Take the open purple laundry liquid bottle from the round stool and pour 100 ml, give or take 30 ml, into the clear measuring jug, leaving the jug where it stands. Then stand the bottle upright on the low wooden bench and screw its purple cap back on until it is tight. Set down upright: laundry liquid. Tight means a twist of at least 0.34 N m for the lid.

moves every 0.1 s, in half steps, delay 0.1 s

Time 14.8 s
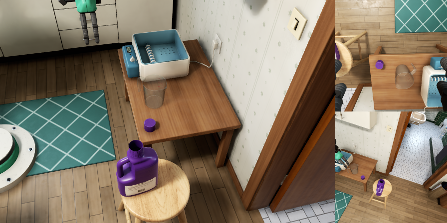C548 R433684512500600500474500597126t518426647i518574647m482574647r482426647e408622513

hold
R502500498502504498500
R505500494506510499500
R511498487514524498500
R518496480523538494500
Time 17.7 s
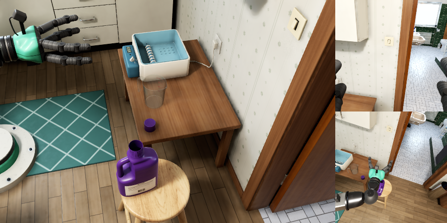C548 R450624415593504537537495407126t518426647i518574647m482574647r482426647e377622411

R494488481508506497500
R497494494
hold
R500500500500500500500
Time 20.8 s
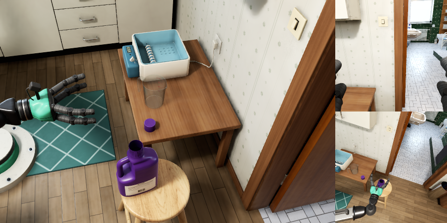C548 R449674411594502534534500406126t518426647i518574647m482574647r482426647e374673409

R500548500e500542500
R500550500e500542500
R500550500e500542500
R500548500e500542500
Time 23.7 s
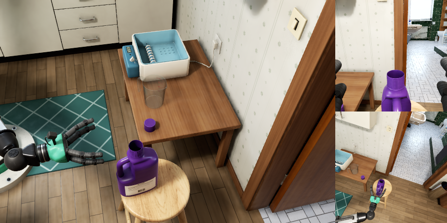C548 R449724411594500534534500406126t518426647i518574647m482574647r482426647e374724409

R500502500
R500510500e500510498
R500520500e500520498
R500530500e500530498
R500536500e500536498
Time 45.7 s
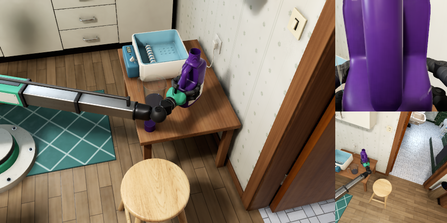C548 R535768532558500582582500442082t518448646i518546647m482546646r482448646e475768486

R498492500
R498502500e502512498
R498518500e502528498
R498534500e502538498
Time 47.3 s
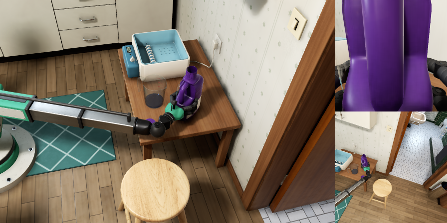C548 R535793532558498582582500442082t518448646i518547647m482546646r482448646e475794486

hold
R504508500498500502500t500534495i500462492m500458490r500543493
Rt500520500i500479499m500477499r500525500
Rt500500501i500503501m500502501r500502501
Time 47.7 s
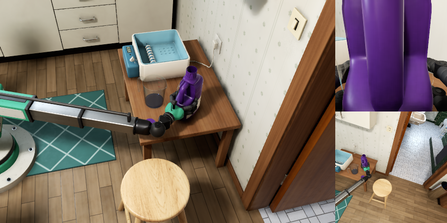C548 R535793532557499582582500443082t518448646i518547647m482546646r482448646e475794486

Rt500492501i500512500m500513500r500493500
Rt500492500i500513499m500514500r500493500
Rt500493500i500512499m500513499r500493500
Rt500498499i500505499m500505499r500497499
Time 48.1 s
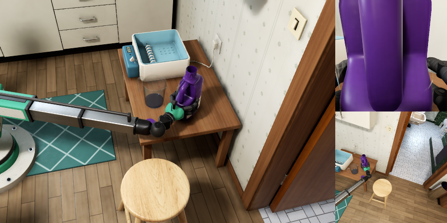C548 R535794532557499582582500443098t518441647i518556647m482556647r482442647e475794486

Rt500501500i500501500m500500499r500499500
Ri500499500m500498500r500501500
Ri500499500
R498500498t500494500i500505500m500506500r500495500
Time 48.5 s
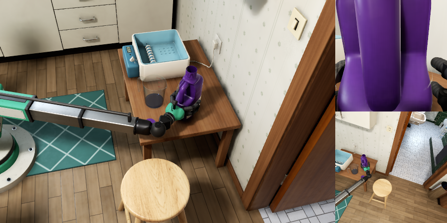C548 R535794532557500582582500443105t518440647i518561647m482560646r482439647e475794486

R497500494i500506500
R491500487r500495500
R484500480m500502500
R481500476
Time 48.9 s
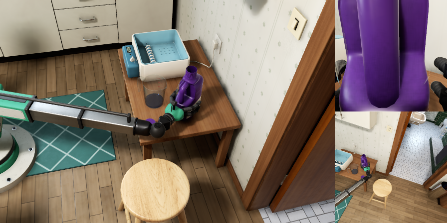C548 R534794530557500582582500443115t518434647i518566647m482565646r482435647e474794484

R481500474
R483502476
R488502483
R495500491
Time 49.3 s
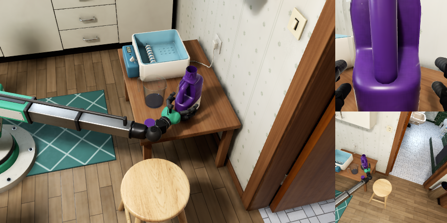C548 R530794525557500582582500443116t518434646i518566647m482566646r482434647e471794479

R498500498
hold
hold
hold
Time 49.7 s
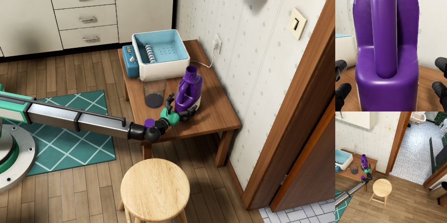C548 R529794523557500582582500443116t518434646i518566647m482566646r482434647e470794478

hold
hold
R502502500
hold
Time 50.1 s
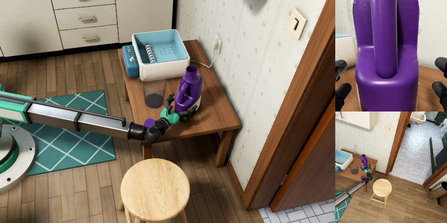C548 R529794523557500582582500443116t518434646i518566647m482566646r482434647e470794478

R502502500500500500500
hold
R500500500
hold
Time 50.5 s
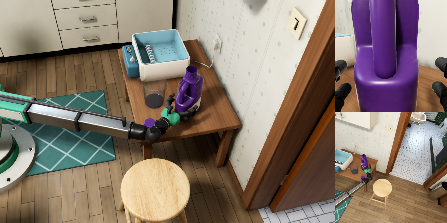C548 R530794524557500582582500443116t518434646i518566647m482566646r482434647e470794478

R500494500
R500484500e500486500
R500474500e500474500
R500466500e500466500
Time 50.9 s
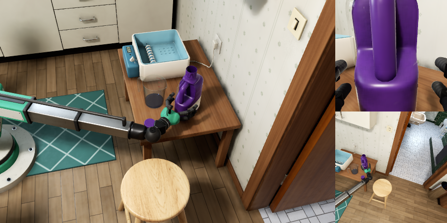C548 R530793524557500582582500443116t518434646i518566647m482566646r482434647e470793478

R500458500e500462500
R500450500e500458500
R500444500e500456500
R500446500e500458500
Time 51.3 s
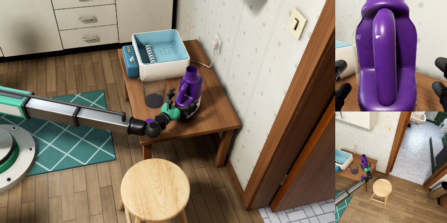C548 R530784524557499582582500443116t518434646i518566647m482566646r482434647e470784478

R500450500e500458500
R500452500e500458500
R500454500e500458500
R500454500e500458500
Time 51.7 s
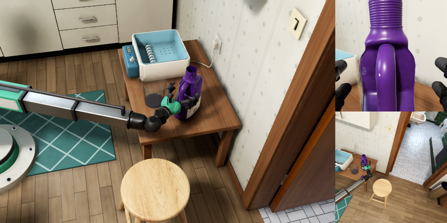C548 R530773524557498582582500443116t518434646i518566647m482566646r482434647e470774478

R500450500e500458500
R500450500e500458500
R500452500e500458500
R500452500e500458500
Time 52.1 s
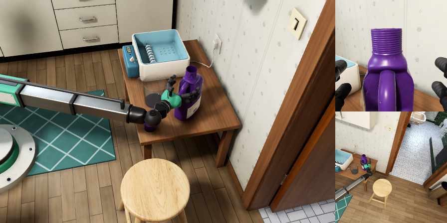C548 R530763524557498582582500443116t518434646i518566647m482566646r482434647e470764478

R500452500e500458500
R500450500e500458500
R500452500e500458500
R500454500e500458500
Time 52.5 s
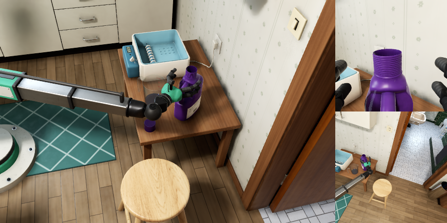C548 R530753524557498582582500443116t518434646i518566647m482566646r482434647e470754478

R500454500e500458500
R500452500e500458500
R500452500e500458500
R500452500e500458500
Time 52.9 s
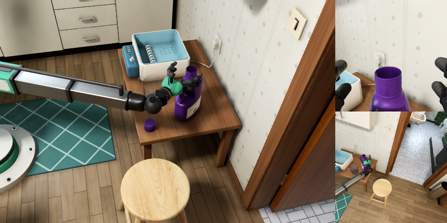C548 R530743524557499582582500443116t518434646i518566647m482566646r482434647e470744478

R500456500e500458500
R500462500e500458500
R500472500e500468500
R500484500e500484500
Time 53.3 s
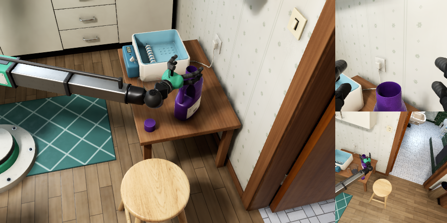C548 R530734524557500582582500443116t518434646i518566647m482566646r482434647e470734478

hold
hold
R498500500t500501500i500499500m500499500r500501500
R492500497497500494500
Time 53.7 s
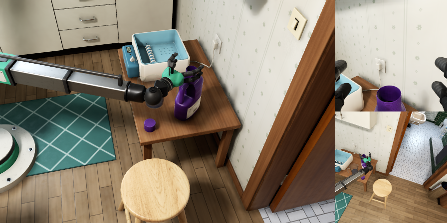C548 R530732524557500582582500443116t518434646i518566647m482566646r482434647e470732478

R485500492489498487500t500503500i500496500m500497500r500504500
R470500485481496474500t500505501i500494502m500493502r500506502
R454500479472496461500t500503500i500497500m500496500r500503500
R445504474465494452500t500503500i500496500m500496500r500504500
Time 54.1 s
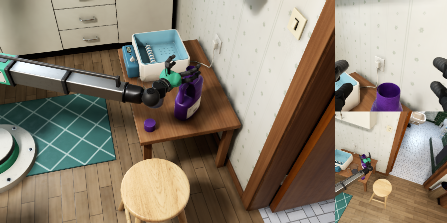C548 R526732522556500583582486444110t518437647i518563647m482563647r482437647e467732476

R441514471457490449500t500502500m500497500r500502499
R450544476448484458500t500502500i500497500m500498500r500503500
R462574482439482471500t500503500i500496500m500496500r500504500
R470590483436478479500t500504500m500497500
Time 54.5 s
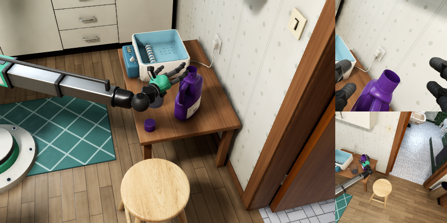C548 R514737516551508586572442462103t518440647i518559647m482558647r482441647e459732470

R468592484436474481500i500496500m500496500r500504500
R468592484436472481500t500503500
R467590486438470483500t500503500i500496500m500496500r500504500
R467586486439466485500t500503500
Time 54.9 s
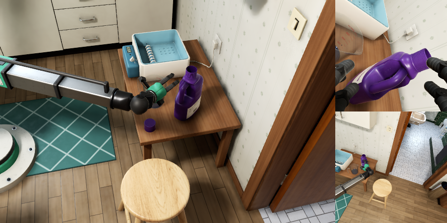C548 R506757512539541582563423509095t518444647i518555647m482555647r482445647e458732468

R465584486439464487500t500503500i500496500m500496500r500504500
R465578486439462489500t500503500
R465572488441460491500t500503500i500496500m500496500r500504500
R467566488440458493500t500503500
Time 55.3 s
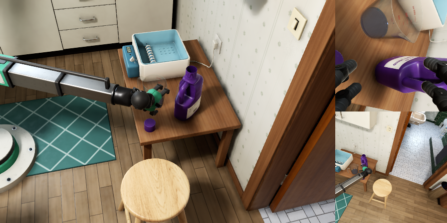C548 R498776508525572565544432558087t518448647i518551647m482551647r482449647e458732475

R467558486442456498500t500503500i500496500m500496500r500504500
R475548491443456502500t500503500
R484538496445456506500t500503500i500496500m500496500r500504500
R494526501449460508500t500503500
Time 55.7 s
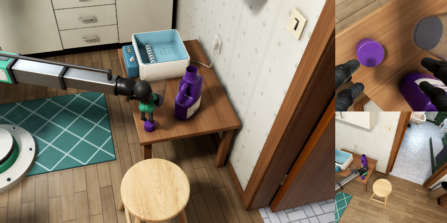C548 R491789505511593534516465592080t518451647i518547647m482547647r482453647e459732488

R500514502457468509500t500503500
R502506502469478507500t500501500i500497500m500497500r500503500
R502502502481486506500t500507500i500487499m500487499r500513499
Rt500502500i500497500m500496500r500503500
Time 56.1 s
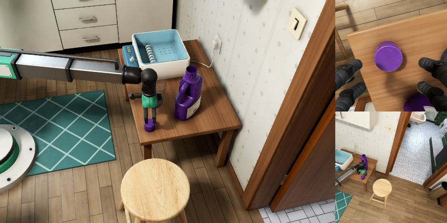C548 R490793504501600504493496600074t518454647i518544647m482544647r482456647e464732504

R500500500498498500500i500502500m500503500r500498500
Rt500498500
Rm500505500
Ri500502500r500498500
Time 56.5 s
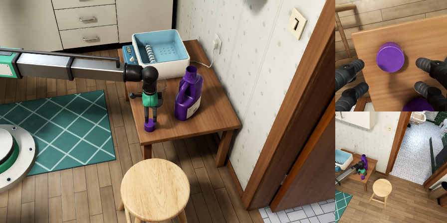C548 R490793504500600500490500599069t518457647i518542647m482542647r482458647e465732506

R500510500e502510500
R500524500e502524500
R500540500e502536500
R500552500e502542500
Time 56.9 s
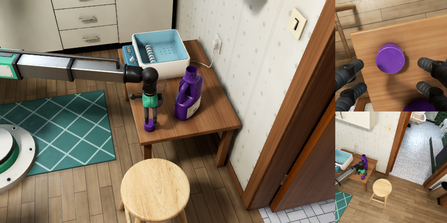C548 R490795504500600500490500599071t518456647i518543647m482544647r482457647e465734506

R500558500e502544500
R500556500e502544500
R500556500e502542500
R500552500e502542500
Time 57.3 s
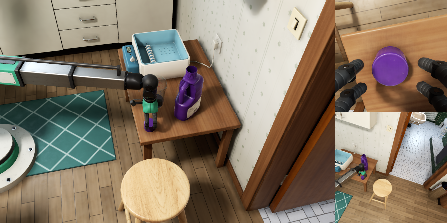C548 R490806504500600500490500599071t518456647i518543647m482544647r482456647e465744506

R500542500e502542500
R500524500e502524500
hold
hold
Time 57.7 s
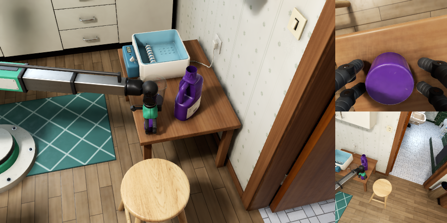C548 R490814504500600500490500599071t518456647i518543647m482544647r482456647e465753506

Rt500501500i500498500m500498500r500502500
Rt500507499i500490499m500490499r500510499
R502500500t500501500i500498500m500498500r500502500
Rt500508499i500489499m500489499r500511499
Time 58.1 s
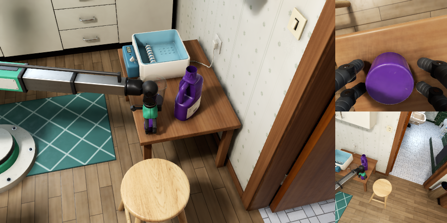C548 R490814504500600500490500599070t518457647i518543647m482543647r482457647e465752506

Rt500505500i500495500m500495500r500505500
Rt500511500
Rt500504501i500495501m500496501r500505501
Rt500504500i500496500m500496500r500504500
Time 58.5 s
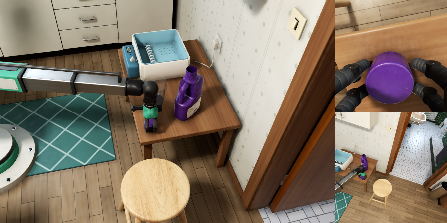C548 R490814505500600500490500599051t518466646i518533646m482533646r482467646e465752506

Rt500505499i500490499m500490499r500510499
Rt500514496i500480494m500480494r500519494
Rt500517495i500475492m500477493r500524492
Rt500513496i500480494m500483495r500518494
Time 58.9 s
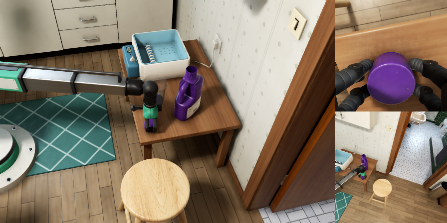C548 R490814505500600500490500599044t518470646i518530647m482528646r482471646e465752506

Rt500510498i500484496m500488497r500514497
Rt500508499i500487497m500491498r500511498
Rt500507499i500489498m500492499r500509498
Rt500506499i500491498m500495499r500508498
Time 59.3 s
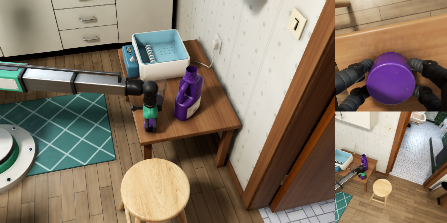C548 R490814505500600500490500599043t519470646i518529646m482527645r482472646e465752506

R500494500t500505498i500492498m500496499r500507498
R500486500t500504499i500493498m500497499r500505499e502486500
R500478500e502478500
R500470500t500505499i500490498m500494499r500507499e502470500
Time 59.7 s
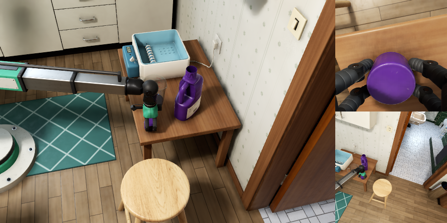C548 R490813505500600500490500599044t519470646i518530646m482528646r482472646e465751506

R500462500t499507499i500488498m500492499r500509498e502462500
R500454500e502458500
R500448500e502458500
R500444500t500506499i500490498m500494499r500508498e502458500
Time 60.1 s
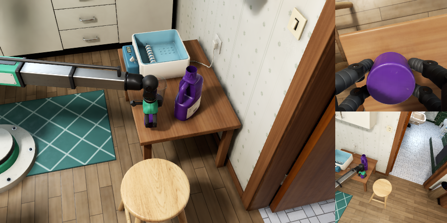C548 R490806505500600500490500599044t519470646i518530646m482528646r482471646e465743506

R500444500t500505499i500491498m500495499e502458500
R500444500i500493498m500496499r500506499e502458500
R500442500t500504499r500505499e502458500
R500444500e502458500
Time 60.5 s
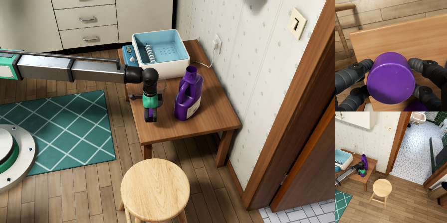C548 R490794505500600500490500599044t518470646i518530646m482528646r482471646e465733506

R500444500m500496499e502458500
R500444500e502458500
R500444500t500505499i500492499r500506499e502458500
R500444500m500495499e502458500
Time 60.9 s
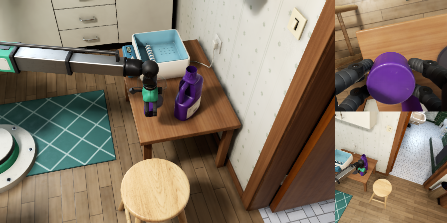C548 R490784505500600500490500599044t519470646i518530646m482528646r482471646e465723506

R500444500r500507499e502458500
R500444500i501491498e502458500
R500444500e502458500
R500444500e502458500
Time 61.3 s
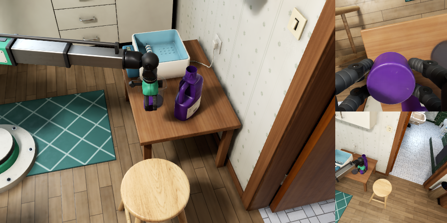C548 R490774505500600500490500599044t519470646i518530647m482528646r482471646e465713506

R500444500i501492498r501506498e502458500
R500444500e502458500
R500442500e502458500
R500444500e502458500
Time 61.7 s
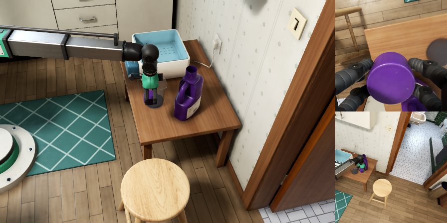C548 R490764505500600500490500599044t519470646i518530646m482528646r482471646e465703506

R500444500e502458500
R500444500e502458500
R500444500e502458500
R500446500e502458500
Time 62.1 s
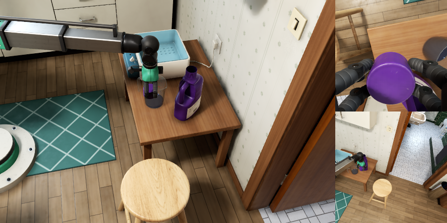C548 R490754505500600500490500599044t519470646i518530646m482528646r482471646e465693506

R500444500e502458500
R500446500e502458500
R500450500e502458500
R500458500t499505499i501491498m501495499r501507499e502458500
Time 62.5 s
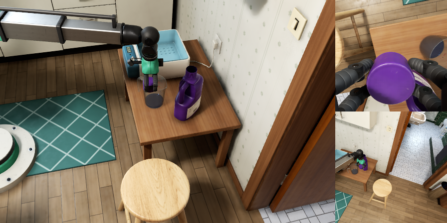C548 R490744505500600500490500599044t519470646i518530646m482528646r482471646e465683506

R500470500e502470500
R500484500e502484500
hold
Ri501492498m501495499r501506499
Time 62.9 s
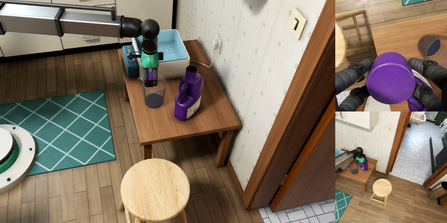C548 R490738505500600500490500599044t518470646i518530646m482528646r482471646e465676506

hold
hold
R509500505500494500500
R523500515500484500500
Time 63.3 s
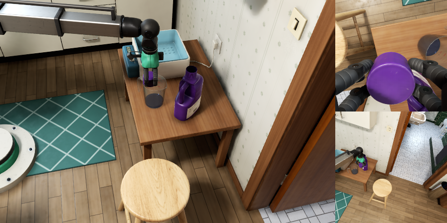C548 R490738505500600500490500599044t518470646i518530646m482528646r482471646e465676506

R541500527500468500500
R560500539500452500500
R575500551500440500500
R584500556500434500500
